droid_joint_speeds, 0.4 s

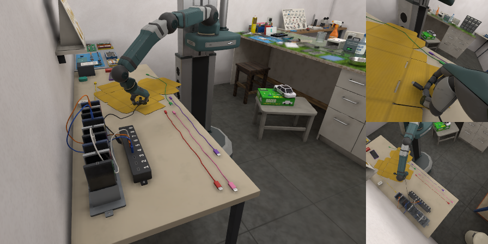R joints 63 85 40 88 -149, 280 -497 19, -28 -14 -95, -4 99 -13, 0, tips 17 38 107, 19 52 109, 7 45 63. Torso joints 685. Base. Camera 1353 -689 556, -79 32 -51, 38 93 0

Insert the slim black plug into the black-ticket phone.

[-0.11, -0.82, 1.15, -1.02, 0.40, 0.99, 0.002, 0.010, -0.008, 0.002, -0.007, -0.009, 0.000, 0.000, 0.000, 0.000, 0.000, 0.000, 0.000]
